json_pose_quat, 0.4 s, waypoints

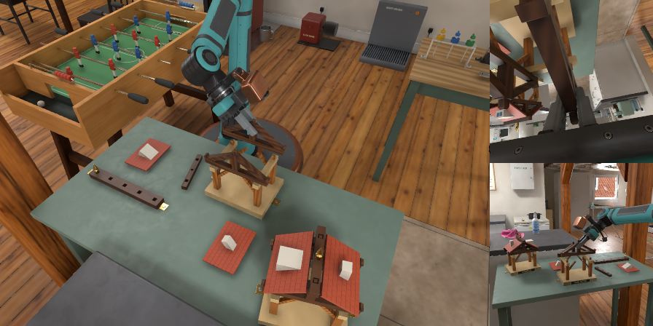R 353 395 218, -21 71 -67, -96 -29 0, 16. Camera 880 902 825, -49 -50 -71, -72 70 0
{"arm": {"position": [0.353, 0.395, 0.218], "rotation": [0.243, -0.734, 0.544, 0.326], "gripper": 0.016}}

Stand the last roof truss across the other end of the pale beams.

{"arm": {"position": [0.353, 0.393, 0.207], "rotation": [0.238, -0.738, 0.541, 0.326], "gripper": 0.000}}
